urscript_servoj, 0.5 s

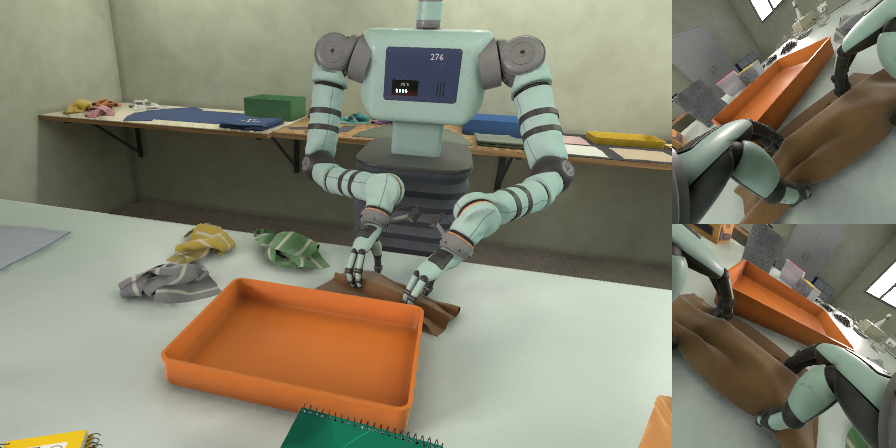R joints 21 7 -42 91 7 -93 109, 457 -46 18, 15 15 -98, 88 -46 6, 56, tips 13 6 104, 18 74 106, 4 75 105. L joints 33 24 -40 79 52 -52 30, 512 63 17, -4 -22 -98, -89 46 -6, 52, tips 14 -9 104, 18 -74 105, 3 -74 105. Torso joints 297. Base. Camera 1283 77 470, -90 -22 -37, -25 97 3
servoj([0.3635, 0.1255, -0.7402, 1.5927, 0.1193, -1.6252, 1.9105]) # right
rq_move(79) # right
set_thumb([0.013, 0.006, 0.104]) # right
set_index([0.018, 0.074, 0.106]) # right
set_middle([0.004, 0.075, 0.105]) # right
servoj([0.5757, 0.4115, -0.7033, 1.3849, 0.9052, -0.9162, 0.5171]) # left
rq_move(90) # left
set_thumb([0.014, -0.009, 0.104]) # left
set_index([0.018, -0.074, 0.105]) # left
set_middle([0.003, -0.074, 0.105]) # left
set_torso([0.297])
set_base([0.000, 0.000, 0.0000])

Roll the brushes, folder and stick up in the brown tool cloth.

servoj([0.3489, 0.1737, -0.7802, 1.6526, 0.1505, -1.6076, 1.8838]) # right
rq_move(127) # right
set_thumb([0.013, 0.017, 0.104]) # right
set_index([0.018, 0.066, 0.106]) # right
set_middle([0.004, 0.072, 0.105]) # right
servoj([0.5053, 0.4081, -0.6820, 1.4819, 0.7975, -0.9726, 0.6383]) # left
rq_move(136) # left
set_thumb([0.013, -0.020, 0.103]) # left
set_index([0.017, -0.065, 0.105]) # left
set_middle([0.004, -0.071, 0.105]) # left
set_base([0.000, 0.000, 0.0006])
